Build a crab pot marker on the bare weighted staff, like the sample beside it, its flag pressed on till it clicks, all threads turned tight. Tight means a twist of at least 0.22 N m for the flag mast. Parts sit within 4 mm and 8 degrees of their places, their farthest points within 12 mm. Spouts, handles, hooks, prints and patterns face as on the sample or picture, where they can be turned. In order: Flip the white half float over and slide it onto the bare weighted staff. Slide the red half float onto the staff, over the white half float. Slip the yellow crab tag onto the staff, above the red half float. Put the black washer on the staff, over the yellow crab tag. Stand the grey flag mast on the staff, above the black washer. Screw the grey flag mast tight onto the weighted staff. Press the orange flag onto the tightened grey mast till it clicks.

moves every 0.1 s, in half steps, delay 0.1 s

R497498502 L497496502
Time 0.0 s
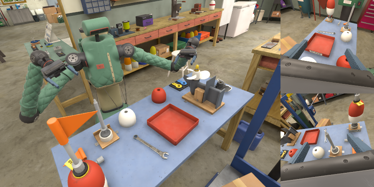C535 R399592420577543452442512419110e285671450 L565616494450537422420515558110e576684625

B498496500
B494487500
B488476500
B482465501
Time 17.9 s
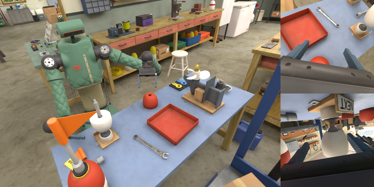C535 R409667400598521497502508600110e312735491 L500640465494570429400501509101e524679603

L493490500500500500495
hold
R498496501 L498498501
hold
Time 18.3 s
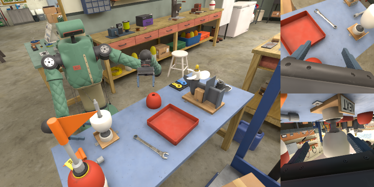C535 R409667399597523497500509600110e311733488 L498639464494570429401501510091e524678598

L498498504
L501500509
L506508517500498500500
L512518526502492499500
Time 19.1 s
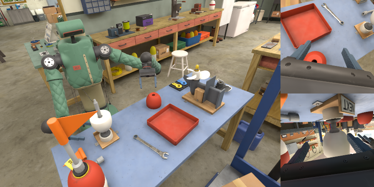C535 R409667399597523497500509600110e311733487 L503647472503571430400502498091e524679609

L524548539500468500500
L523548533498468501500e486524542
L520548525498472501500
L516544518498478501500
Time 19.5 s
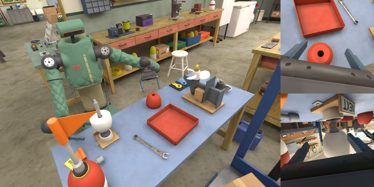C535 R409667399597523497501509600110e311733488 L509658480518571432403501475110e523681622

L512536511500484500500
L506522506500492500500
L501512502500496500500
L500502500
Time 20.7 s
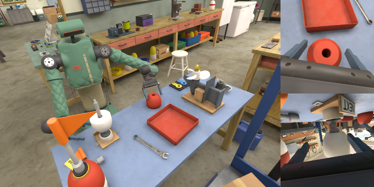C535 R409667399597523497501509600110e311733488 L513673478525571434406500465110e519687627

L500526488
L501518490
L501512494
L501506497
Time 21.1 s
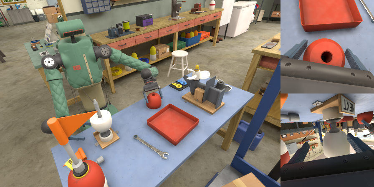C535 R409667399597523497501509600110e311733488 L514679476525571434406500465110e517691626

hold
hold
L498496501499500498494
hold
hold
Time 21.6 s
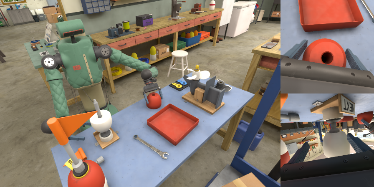C535 R409667399597523497501509600110e311733488 L514680475525571434406500465110e517691626

L498496501500500500494
hold
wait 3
L497486502
L496474500
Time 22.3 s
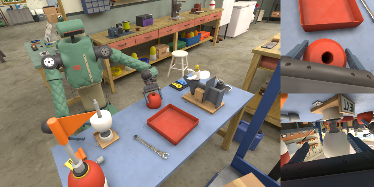C535 R409667399597523497501509600110e311733488 L514680475525571434406501465105e517691626

L492458495
L485444488498502501500
L473430479499506503500
L462422470501508502500
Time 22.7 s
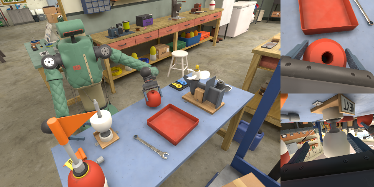C535 R409667399597523497501509600110e311733488 L513673474525570433406500465105e518689622

L454418460501508502500
L446418456499510503500
L441418452498512504500
L441424452499512503500
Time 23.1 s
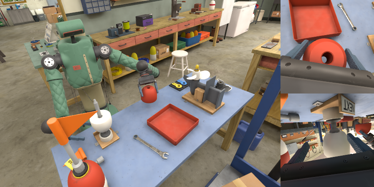C535 R409667399597523497501509600110e311733488 L503656466519571432404498472105e520686603

L438424447499512503500e486490388
L438424447498512501500e481490391
L436426448498514501500
L435426446498514501500
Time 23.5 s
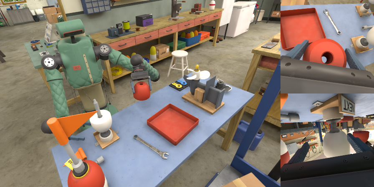C535 R409667399597523497501509600110e311733487 L491640454512571431402497480105e518683581

L434428444498512501500
L435432446498510501500
L433432443500512500500
L434434444499512498500
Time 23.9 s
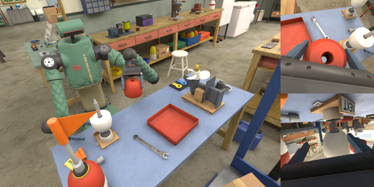C535 R409667399597523497501509600110e311733488 L477626442504571429401496490105e514675559

L432434444499512498500e461466409
L432436444499512498500e458466411
L432438441499512498500e457462416
L432440441499512498500
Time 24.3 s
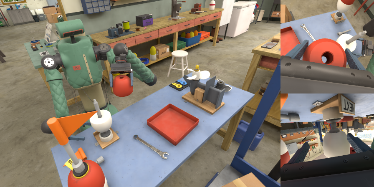C535 R409667399597523497501509600110e311733488 L463612429498571429400497499105e506666539

L431444442499512498500
L427446440498512497500
L428452439498512497500
L427458437499512498500e443466432
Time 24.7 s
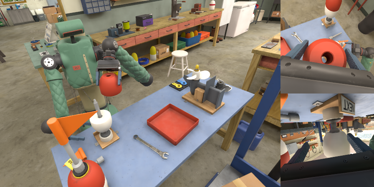C535 R409667399597523497501509600110e311732488 L448601415493571429400498508105e497655523

L433472443499510498500e448476443
L440486450498506497500e456484457
L456498464499504498500e464496468
L468506475
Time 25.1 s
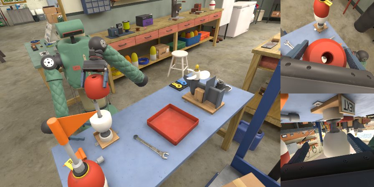C535 R409667399597523497501509600110e311733487 L434595402490570430401500515105e487648511

L483512487
L491510496
hold
L499498503
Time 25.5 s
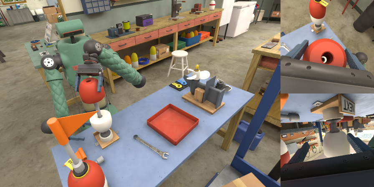C535 R409667399597523497501509600110e311733488 L429598398489570430401500516105e484649508

L499496503
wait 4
L500496504
hold
hold
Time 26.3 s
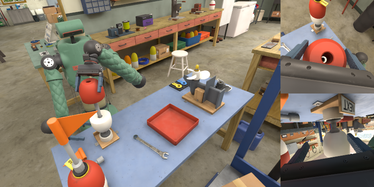C535 R409667399597523497501509600110e311733488 L430598398489570430401500516105e484649509

hold
L498502501
L498508501
L500516500
L500522500501500497500
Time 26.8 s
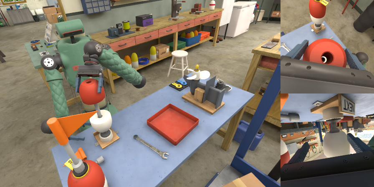C535 R409667399597523497501509600110e311733488 L430599398489570430401500516105e484650509

L500526500
L498524501
L498528501
L499532503
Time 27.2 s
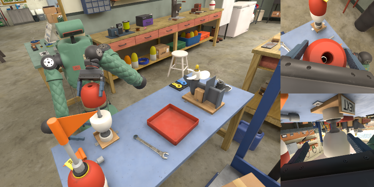C535 R409667399597523497501509600110e311733488 L430605398490571430401501516105e485653511

L499548503
L499562503e499552517
L499572503e496560519
L499574503
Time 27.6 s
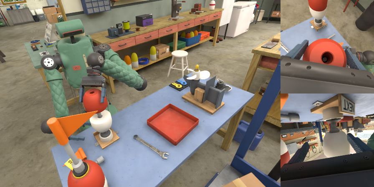C535 R409667399597523497501509600110e311733488 L430616398490571430401502516105e486661514

L499560503
L499546503
L499528503
L498514501
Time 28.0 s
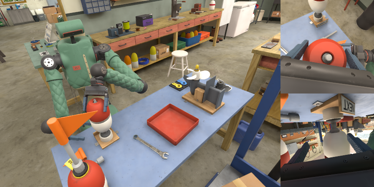C535 R409667399597523497501509600110e311733488 L430630398489571430401501516105e486670519

L498504501
hold
L499496503
hold
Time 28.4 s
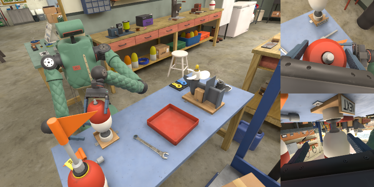C535 R409667399597523497501509600110e311733488 L430632398489571430401501516105e487672519

L499496503500500500510
hold
hold
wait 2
L500488504
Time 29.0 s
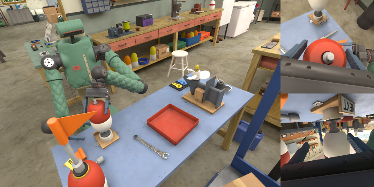C535 R409667399597523497501509600110e311733488 L430632398489571430401501516110e487672520

L501478509
L502464518
L503452524
L510444534
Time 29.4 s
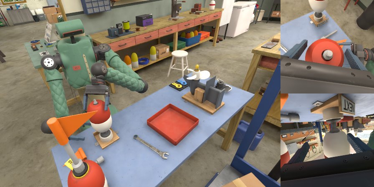C535 R409667399597523497501509600110e311733488 L430627400489571430401501516110e487670519

L518444543
L532456555503498501500e520494516
L546470566503496501500
L557486573501494502500
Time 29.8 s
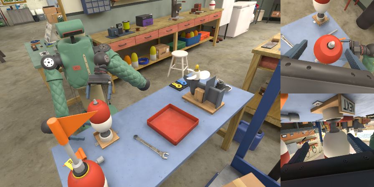C535 R409667399597523497500509600110e311733488 L436617411490571431401501515110e492665521

L567496581502492503500
L570506581504492502500
L571512578504492502500e542526571
L572518577504490502500
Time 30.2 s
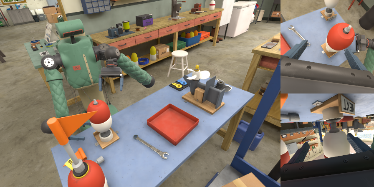C535 R409667399597523497501509600110e311733488 L451617428493572431400499509110e502667534

L572520577504490502500
L572520577506492501500
L571522576506492501500e537520585
L573526575504492502500e532522589
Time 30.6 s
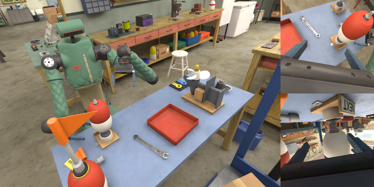C535 R409667399597523497501509600110e311733488 L467622445496574433400497502110e512672553

L574528576504492502500e529524595
L574528576506490501500e528518598
L574528576506490501460e525514600
L573528575506492501460
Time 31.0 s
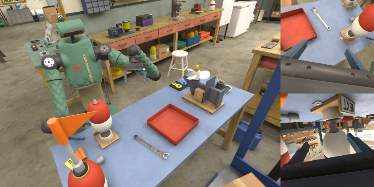C535 R409667399597523497500509600110e311733487 L484629461499576435400495495110e520676574

L572528573507492500460
L573530575507492500460
L576532575507492500500e512502606
L575532574507492500500e507502602
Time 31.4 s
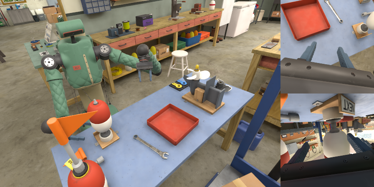C535 R409667399597523497500509600110e311733488 L501636478502579438401495489062e525676598

L574532572507492500500e503496599
L575534574507492500500e500490602
L573534575507492500500e496488595
L574534572507492500500e492494588
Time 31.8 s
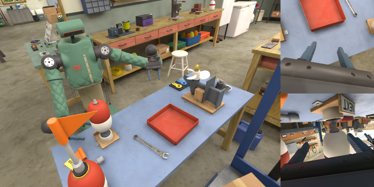C535 R409667399597523497500509600110e311733487 L517644493505582442402495483062e526674622

L575536574509494499500e488500578
L574536572509494499500e484508564
L575536571509492499500e480514555
L575536571509492499500e479518546
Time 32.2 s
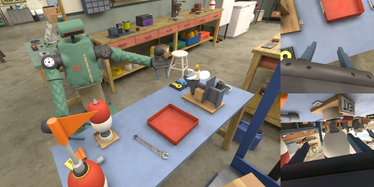C535 R409667399597523497501509600110e311733487 L534653509508585448402496478062e523674641

L572536570509492499500e480522539
L575540571511492498500e478524537
L577540570511494498500e480520532
L575542566509494499500e479520527
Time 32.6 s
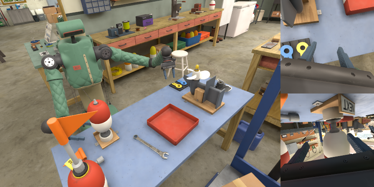C535 R409667399597523497500509600110e311733487 L551662524511588454404498473062e518680651

L570542562509494499500e482520523
L562540553506496499500e486514518
L552536541503496498500e488512515
L533526526503498498500e493508507
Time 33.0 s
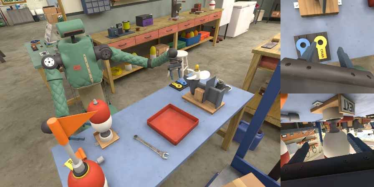C535 R409667399597523497500509600110e311733487 L566671537512590459405499470062e513684657

L516514514
L506504506
L501498502
hold
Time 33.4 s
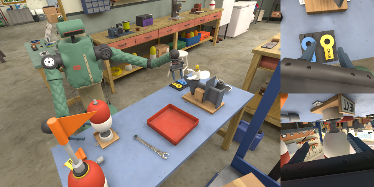C535 R409667399597523497500509600110e311733487 L570675540513591460405500469062e511686659

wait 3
L494494499
hold
L497496499
hold
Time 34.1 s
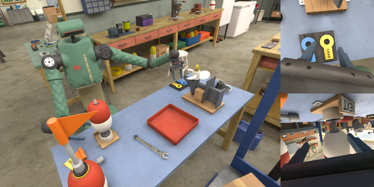C535 R409667399597523497501509600110e311733487 L570674539513591460405500469062e512686659

hold
L499502498
L500512496
L501526490500498500500
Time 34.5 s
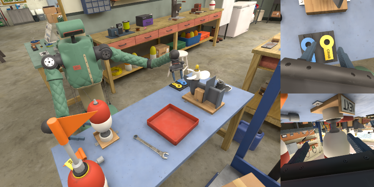C535 R409667399597523497501509600110e311733487 L570676538513591460405500469062e511686659

L501538487
L502540485
L503536486
L503526489
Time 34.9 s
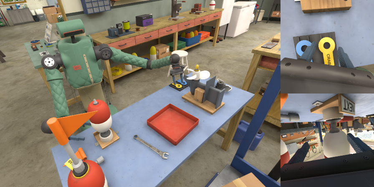C535 R409667399597523497501509600110e311733487 L571684535513591460405500468062e511688658

L499518491
L499510494
L499506498
hold
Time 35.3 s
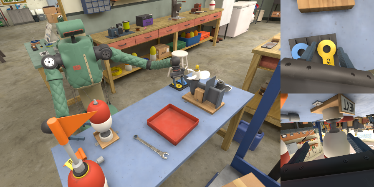C535 R409667399597523497501509600110e311733487 L571688534514591460405500468062e510689658

hold
L498496501500500500491
hold
hold
